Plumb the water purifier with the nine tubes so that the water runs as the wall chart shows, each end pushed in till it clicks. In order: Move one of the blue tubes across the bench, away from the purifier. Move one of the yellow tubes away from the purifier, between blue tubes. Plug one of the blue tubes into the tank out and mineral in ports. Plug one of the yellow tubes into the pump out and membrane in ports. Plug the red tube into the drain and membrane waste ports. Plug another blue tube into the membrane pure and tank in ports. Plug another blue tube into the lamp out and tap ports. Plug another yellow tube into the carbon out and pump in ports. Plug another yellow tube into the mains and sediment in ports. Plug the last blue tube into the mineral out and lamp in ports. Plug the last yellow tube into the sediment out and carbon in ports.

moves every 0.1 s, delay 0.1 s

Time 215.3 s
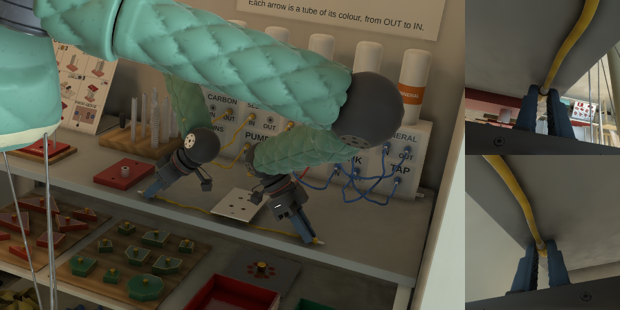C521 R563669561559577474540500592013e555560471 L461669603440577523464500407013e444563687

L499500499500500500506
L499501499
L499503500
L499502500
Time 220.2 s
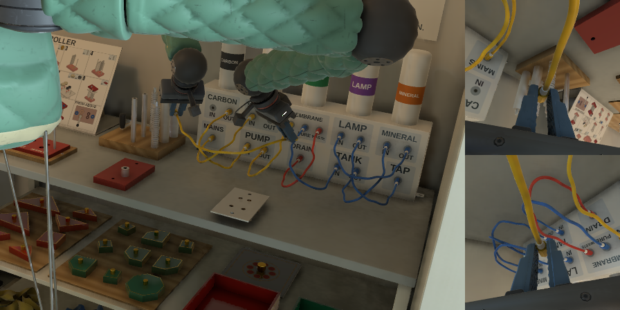C521 R550626616554577535445501584013e559531488 L474626646486577563402500478013e429516702

R483500545500481501500e497501531 L517501531500518500500e481493510
R483501546500481500500e495502532 L519502531500519500500e474508514
R481503545501481500500e495502535 L519504531500519499500e470515516
R480504545501481500500e494501536 L519504530500518499500e469518516
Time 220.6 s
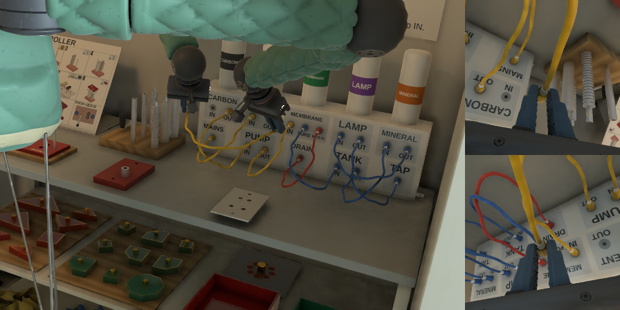C521 R543627636542577548424501565013e558530500 L482628660503577564400499505013e420514707

R481504545500482500500e493501538 L518504528500517499500e471517514
R482505542500483500500e491502537 L517505526500516500500e471521513
R487508537500486500500e491503536 L518507526500514499500e478516509
R493511530501490501500e491506532 L516511525500511499500e487510505
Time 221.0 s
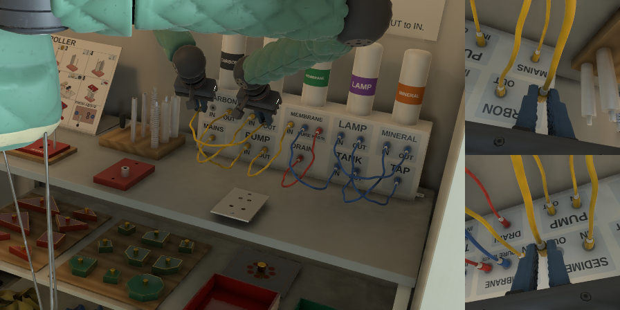C521 R536630655529577557410501544013e556529515 L491630673518577561404499529013e406520714

R499510521501495501500e492508526 L512510519500507500500
R502508511500498500500e495509517 L506508511
R502503504e496508512 L503504504
R500501499e497507509
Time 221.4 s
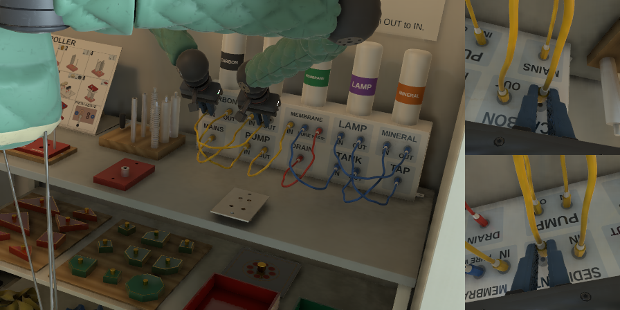C521 R536635664524577559407500537013e554531524 L495635680523577559407499537013e402522716

Re498500506 L500496498500500499500
hold
hold
L500498499
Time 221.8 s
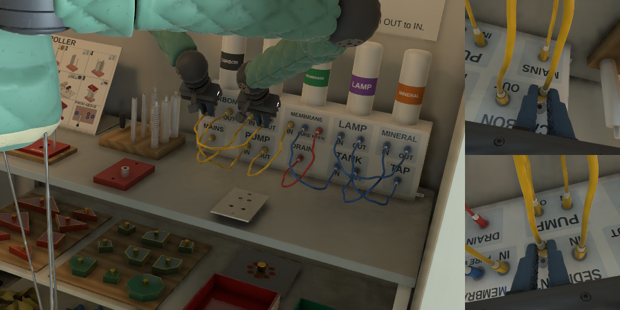C521 R536635664524577559407500537013e554531524 L495635680524577559407500537013e401523716

R500499499 L500498499
R502498499 L499497500
R503496499 L497496501
R504495500 L497496502
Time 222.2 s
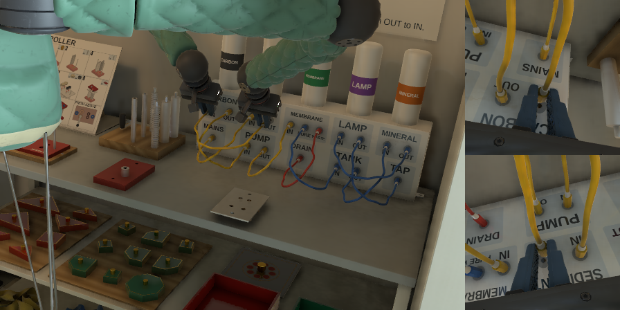C521 R537634665524577559407500537013e553531524 L495635681524577559407500537013e401523716

R503496501 L498496503
R502498502 L500497504
R501499503 L501498505
R502499505 L503499506
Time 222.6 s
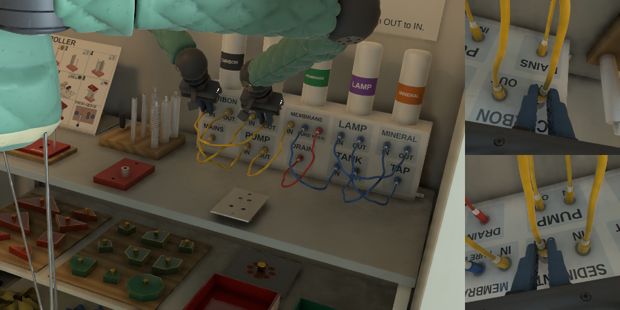C521 R538634666524577559407500537013e553530525 L495634683524577559407500537013e399522716

R503498507 L503498508
R504498510 L503499511
R504498513e494502517 L504499513
R504498512e494501516 L503499512
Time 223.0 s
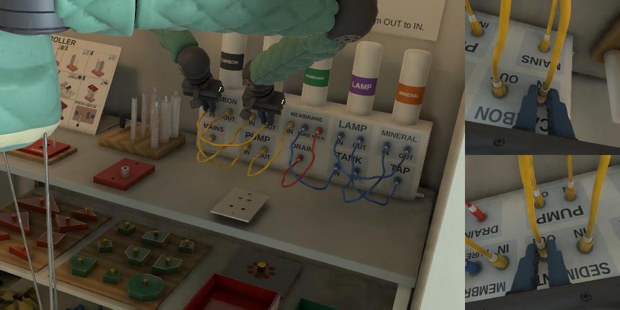C521 R539634668523578558407500537013e552530527 L496634685524577559407500538013e398522717

R504499512 L504500512
hold
hold
R502499505 L501500505
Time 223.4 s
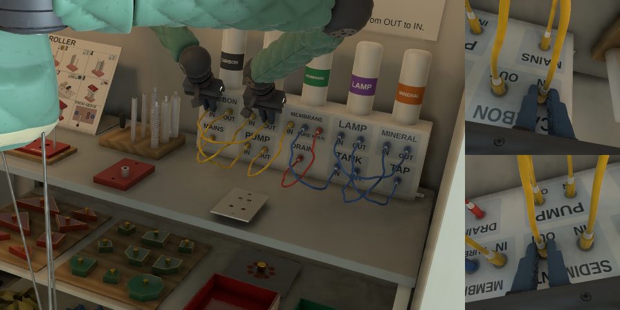C521 R540633669524578558407500537013e551529530 L497634687524578558407500538013e398522717

R500499502 L500500503
L499499502
hold
L499499503
